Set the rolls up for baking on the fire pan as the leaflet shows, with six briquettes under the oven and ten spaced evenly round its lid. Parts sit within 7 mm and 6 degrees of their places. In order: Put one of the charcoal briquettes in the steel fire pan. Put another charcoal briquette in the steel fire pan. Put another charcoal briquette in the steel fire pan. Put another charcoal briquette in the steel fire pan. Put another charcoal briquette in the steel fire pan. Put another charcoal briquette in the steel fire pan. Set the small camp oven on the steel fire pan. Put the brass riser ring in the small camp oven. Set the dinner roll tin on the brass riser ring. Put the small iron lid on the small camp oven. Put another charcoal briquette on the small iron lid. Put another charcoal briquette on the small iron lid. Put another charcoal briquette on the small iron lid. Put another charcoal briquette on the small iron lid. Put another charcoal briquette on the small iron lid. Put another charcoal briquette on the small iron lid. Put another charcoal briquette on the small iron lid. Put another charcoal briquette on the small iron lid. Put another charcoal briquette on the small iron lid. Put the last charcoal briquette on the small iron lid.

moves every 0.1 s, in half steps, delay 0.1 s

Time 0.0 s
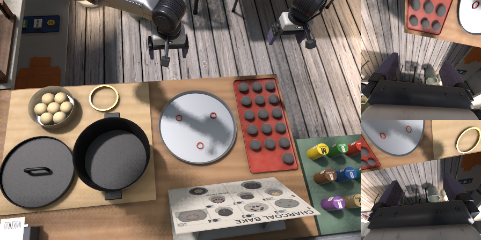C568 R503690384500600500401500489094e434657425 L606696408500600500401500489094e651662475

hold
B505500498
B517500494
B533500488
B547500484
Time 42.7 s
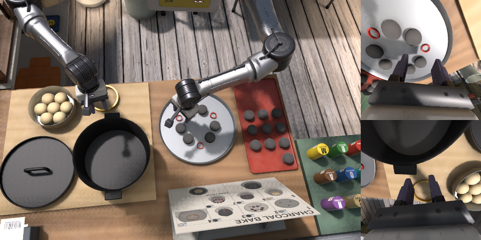C568 R442731351513596475404506473036e383684426 L518746354498600502429497570054e594687388

R472456425523520497500 L441434423506442509500
R476472430522520495500 L446442429504440509500
R480496445522520495500 L453452441502440510500
R486518465519520494500 L462462453502442510500
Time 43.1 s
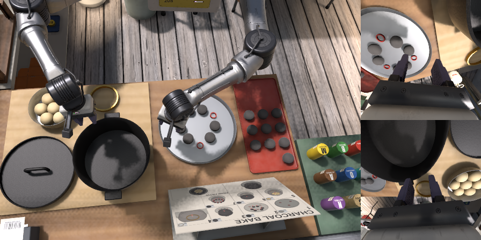C568 R436722336514599490401513490036e392679415 L506733338490599504407489534054e577683387

R493528481516516496500 L473472466501450508500
R497524493511510496500 L485484478500464506500
R499514498506506498500 L490490487500480504500
L496496495499492503500
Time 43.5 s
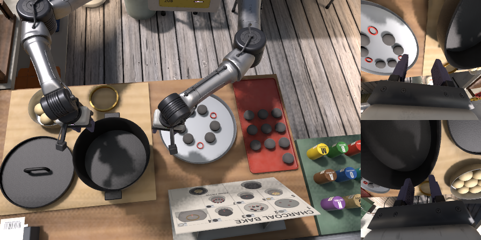C568 R435727332517599500401517501036e398681409 L501727331484599501401484503054e568682387

hold
L502502499
hold
hold
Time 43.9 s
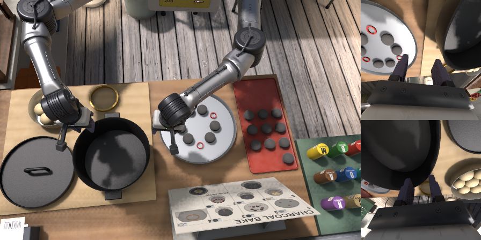C568 R435727332517599499401517502036e398682409 L501727331483599500401483501054e568682387

B504500498
B516501492
B532503484
R500496494500500500500 B544505477
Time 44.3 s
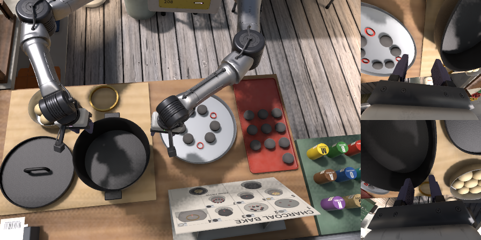C568 R434728331517599500401517503036e398682407 L500728330483599501401483502054e567682385

B549506475
B544505478
B531504485
hold
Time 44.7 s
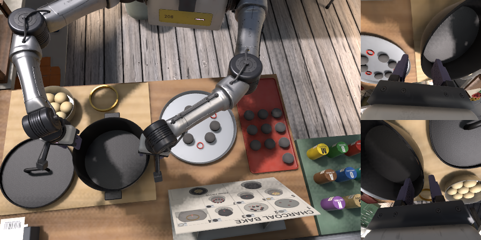C568 R425727316517599498402517510036e395682397 L491727309483599502402483509054e562682363

R502504506
hold
hold
hold
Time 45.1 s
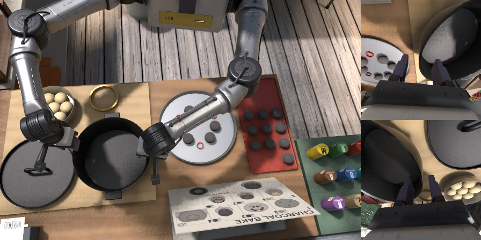C568 R424728316517599498402517510036e394682395 L490728309483599502402483510054e561682359

hold
hold
hold
hold
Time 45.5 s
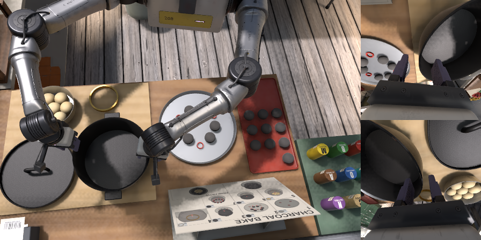C568 R424727315517599498402517510036e394682395 L490727309483599502402483510054e561682359

hold
hold
R502516499 L497516499500500500482
R506534498 L493534499
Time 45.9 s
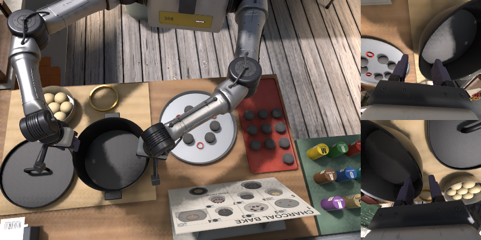C568 R424727315517599498402517510036e394682395 L490727309483599502402483510054e561682359

R510556498 L490554502
R512564497 L489564500
R510554498 L492554501
R506534500 L494536500
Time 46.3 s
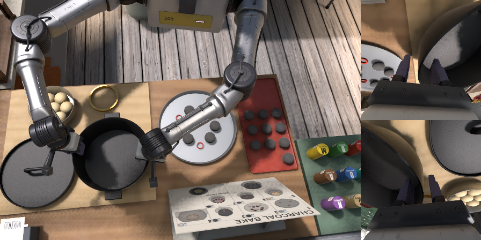C568 R426739315517599498402517510036e395686394 L488739309483599502402483510042e559688359

R502516499
L500506500
hold
hold
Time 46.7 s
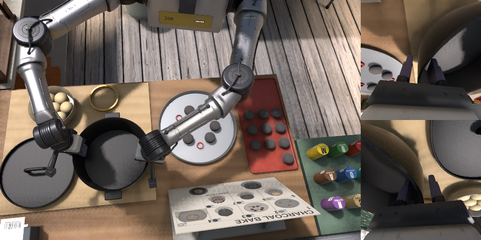C568 R427742315517599498402517510036e395688393 L488742309483599502402483510036e559691359

R500498500500500500464 L500500500500500500464
hold
R500500500
hold
hold
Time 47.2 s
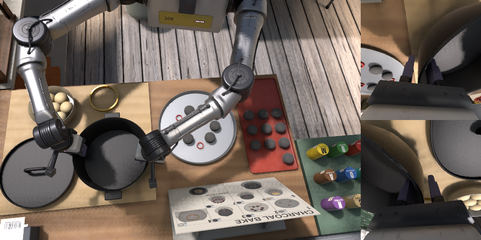C568 R427742315517599498402517510029e395688393 L488742309483599502402483510025e559691359

hold
hold
hold
hold
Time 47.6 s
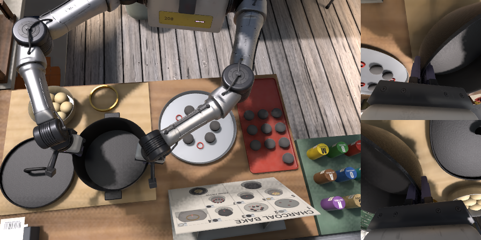C568 R427742315516599498402516510007e395688393 L488742309484599502402484510007e559691359

hold
R506498500 L494496500
R511494500 L489494500
R511486500 L487486501
R513474499 L490472502
R522450502 L499450507e513464499
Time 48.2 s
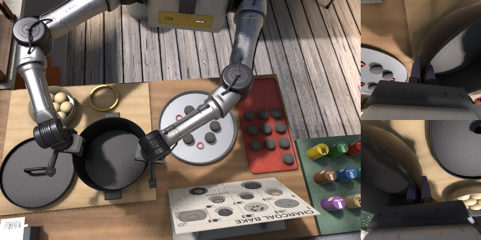C568 R427742315516599498402516511007e395688393 L488742309484599502402484510007e558691359

R536426503 L512426508
R563422511 L539422517
R590434526e504462500 L566434530
R609456540 L586454543
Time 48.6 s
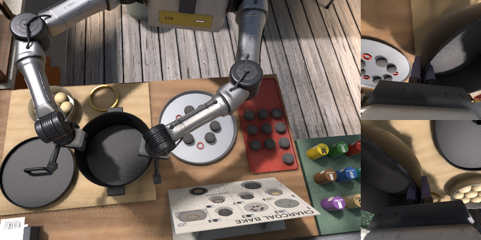C568 R432733318516599499402516511007e395684394 L493734312484599502402484510007e567684358

R612468543 L590468548
R612476541 L588476547e615476512
R612478541 L588480547e611478520
R614482542 L590482546e607484526
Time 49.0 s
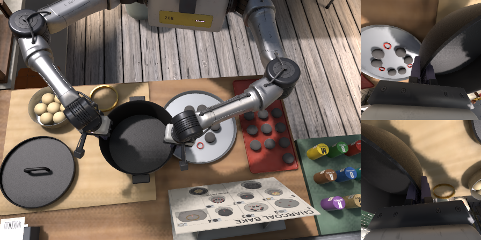C568 R452730328516599499402516511007e396681393 L513730322484599502402484509007e593680359

R614484542 L590484546e603492530
R612484543 L590484546e599492536
R612484543 L590484546e597492543
R614486542 L590484546e596492550
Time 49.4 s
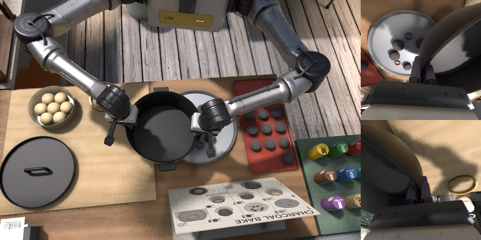C568 R474731338516599499402516511007e402678388 L535731332484599502402484509007e616679365

R613486541 L589486544
R609492540e563484459 L584492542
R601500537e564486461 L576500538
R580510528e558492468 L557510529
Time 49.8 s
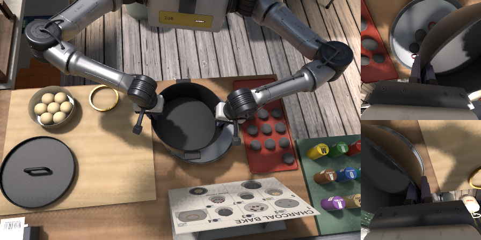C568 R494732348516599498402516511007e412677381 L555732342484599502402484509007e636680377

R559516519e544504476 L536516520
R537512507 L512514508
R522504500 L498504501
R515494494 L490492496
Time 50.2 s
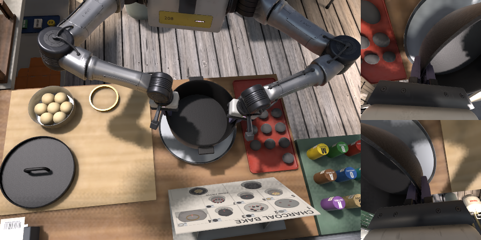C568 R505738354516599499402516511007e420678376 L566738348484599503402484509007e645684385

hold
hold
hold
R514490492497500499500 L489490494497502503500
R513496490 L490498491495502504500
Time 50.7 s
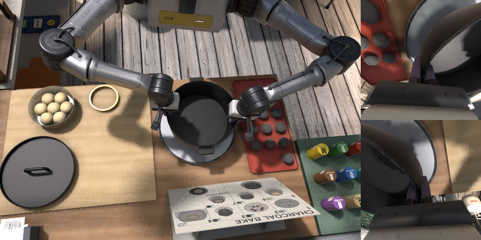C568 R506740354516599499402516511007e421679376 L567740348484599503402484509007e645684385

R513500490 L488500492
R512496493 L489496494
R510498494 L489496494
R510500494 L491500495498500501500
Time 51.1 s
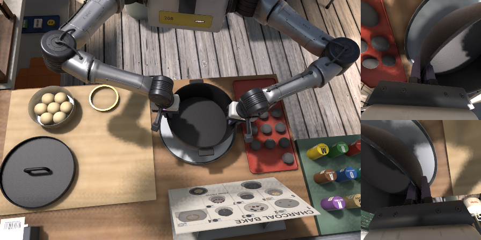C568 R506743353516599498402516511007e421681375 L567743347484599502402484510007e645686384

R506502498 L496502500
R502506499500500500500 L498506501500500500500
L501506502
hold
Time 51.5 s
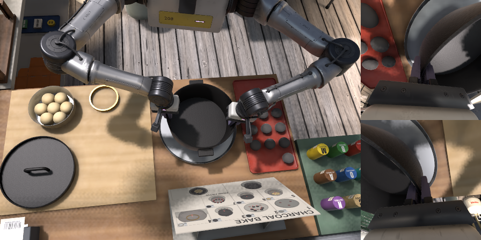C568 R506743353516599498402516511007e421681375 L567743347484599502402484510007e645686384

hold
R500500500 L500500500500500500500
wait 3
R500500500500500500521 L500500500500500500521
hold
hold
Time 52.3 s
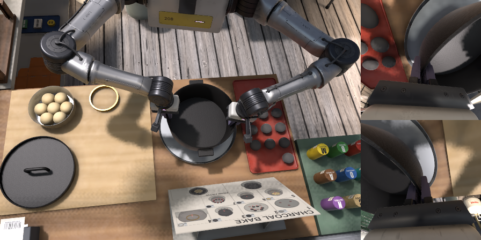C568 R506743353516599498402516511007e421681375 L567743347484599502402484511007e645687384

hold
hold
hold
R500494500 L500496500
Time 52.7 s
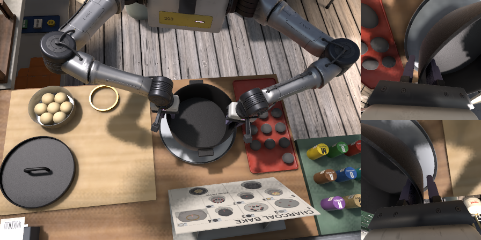C568 R505743353516599498402516511028e421681375 L567743347484599502402484511028e645687384

R498484501 L503492501500498500500
R492462501 L504478500
R484428502 L509456501502498499500
R468402506 L514432498
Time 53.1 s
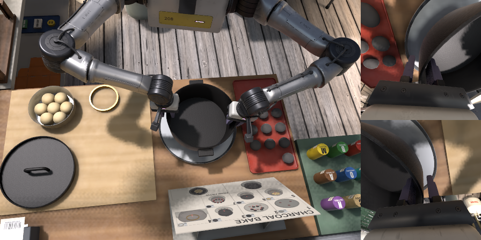C568 R505740353516599498402516511028e420680376 L567741347484599501402484510028e646686385

R447396513501498502500e452444541 L521414494498502501500
R422412521501496504500e436454554 L532410494496508500500
R399444528501494504500e419476567 L546412490493516499500
R383482536502492506500 L558420488490524497500
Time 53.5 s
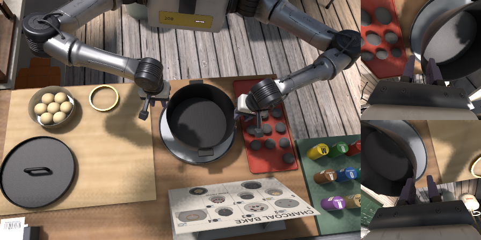C568 R494719356515599498402515509028e410669384 L572725346484599501402484512028e649680389

R378514539501490508500 L571430484486530497500
R379536538501490508500 L581444482482534499500e538494552
R385552536501490508500 L591462480482536499500e540502555
R387562535501490508500 L595476479483536500500e537512554
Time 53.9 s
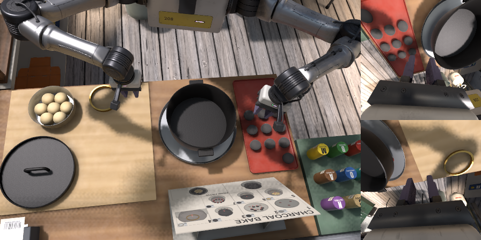C568 R469720363511599499401511503028e391673400 L586710343485599494407488533028e655677398

R389570534501490508500 L597488478482536503500e535518555
R395572534501492508500 L593498480482536503500
R399574532501492508500 L587504480482536503500
R404574530501492508500 L577510482483536505500
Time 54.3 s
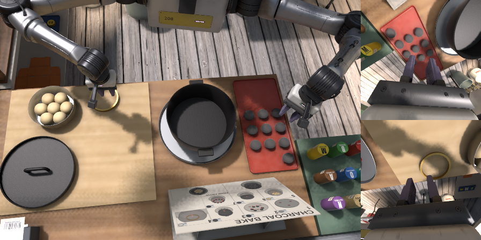C568 R446734370506600500400506496028e378682419 L606707339480597486419492558028e663680410

R415570525500492506500 L565510485483536507500
R433564521500494506500 L553510487483534507500
R454556514500496504500 L543510489486530508500
R471546509499498503500 L531510492490524506500
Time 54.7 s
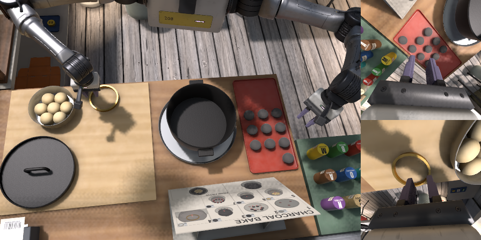C568 R428749376501600501400501491028e372690433 L621709336471594480437497578028e667685417

R484532504 L519506494493516505500
R494518500 L510504498496510501500
L504502499498504501500
R500502500
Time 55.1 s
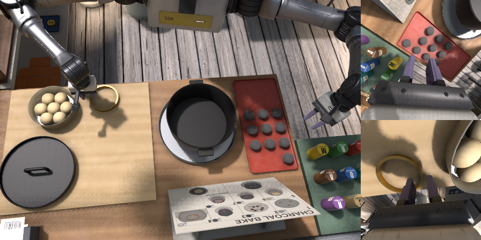C568 R424756377500600500401500490028e371692436 L625710335465591479448500585028e668686420

hold
hold
R500520500e500500494
R500542500e501504491
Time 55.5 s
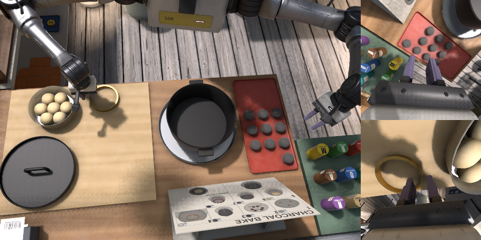C568 R424757377500600500401500490028e371692436 L625710335465591479448500586028e668686420

R500546500e504506488
R500538500
R500520500
R500508500
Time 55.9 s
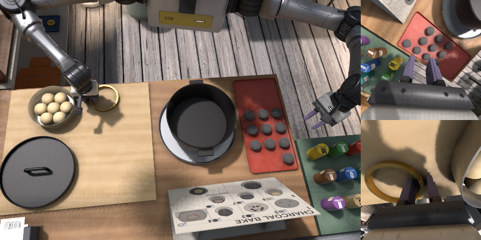C568 R424765377500600500401500490028e372693434 L625710335465591479448500586028e668686420

hold
hold
R500500500500500500472
hold
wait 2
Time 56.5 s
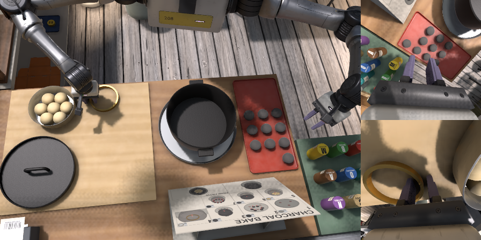C568 R424766377500600500401500490024e372694434 L625710335465591479448500586028e668686420

hold
hold
hold
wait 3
R500486500
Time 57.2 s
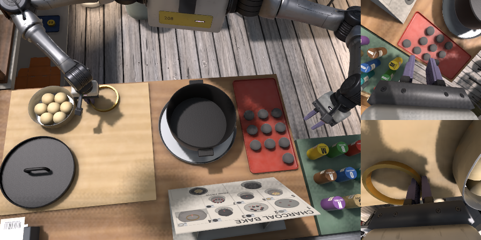C568 R424766377500600500401500490009e372694434 L625710335465591479448500586028e668686420

R502468499
R512440497
R527418493 L500500500
R552408485500502500500
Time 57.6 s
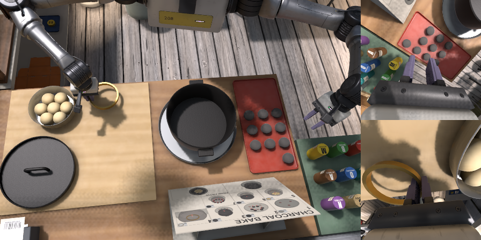C568 R426757377500600500401500490009e372692435 L625710335465591479448500586028e668686420

R578410479500504500500e521462435
R597422474500506500500e537456410
R607432472499508498500e547456401
R614444471501510497500e556458398
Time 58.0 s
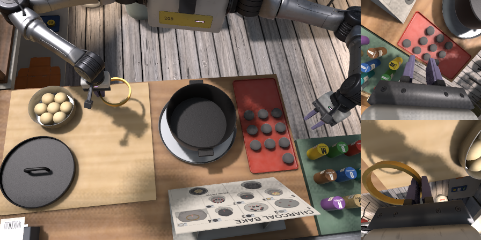C568 R443740372499600500400499493009e376685422 L626710335465591479448500586028e668686420

R617452470501510497500e570460394
R619460469501510497500e581466396
R621464468499510498500e585464405
R621470468499510498500e595470410
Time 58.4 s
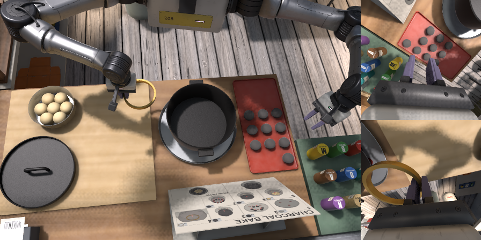C568 R468730366500600500400500501009e390677400 L626710335465591479448500586028e668686420

R623472468499510498500e603472418
R623480468499510498500e607478424
R625486467499508498500e609486432
R623498468499508498500e613496439
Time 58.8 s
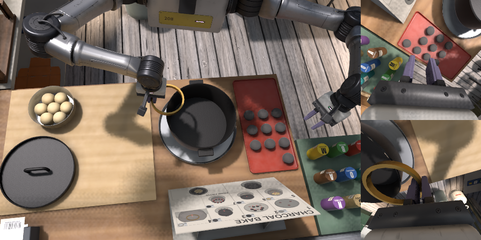C568 R493725360499600500400499508009e412670382 L626710335465591479448500586028e668686420

R619514469499510498500e613504448
R602534474499508498500e596518459
R580550479499506498500e578530469
R550556486e552532479
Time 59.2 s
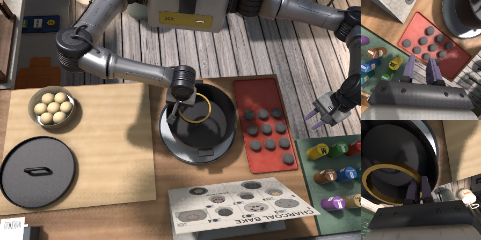C568 R517729354499600500401499514009e436671371 L626710335465591479448500586028e668686420

R527552491499502498500
R509542494
R501526497
R499510498499500498500
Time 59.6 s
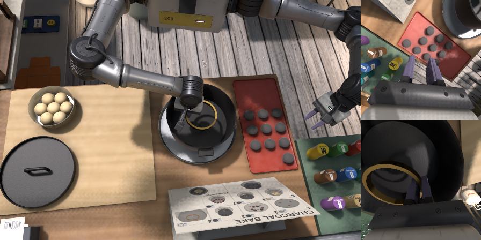C568 R522739353499600500401499516009e444677368 L626710335465591479448500586028e668686420

R499502498
hold
hold
R499516498499500498500
R501536497
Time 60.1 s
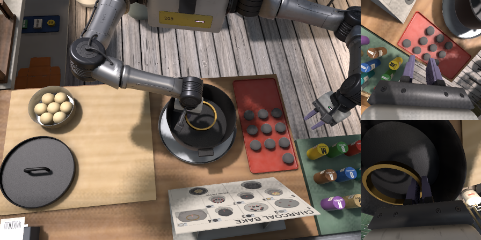C568 R522740353499600500401499516009e444678368 L626710335465591479448500586028e668686420

R501558497
R502566499
R502554499
R500534500
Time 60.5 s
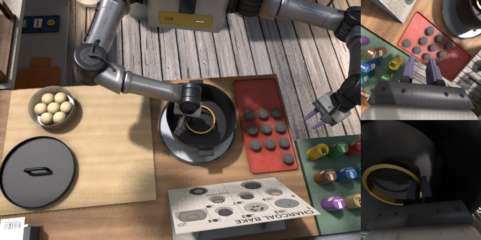C568 R522751352500600500401500516009e445685367 L626710335465591479448500586028e668686420

R500516500
R500508500500500500500
hold
hold
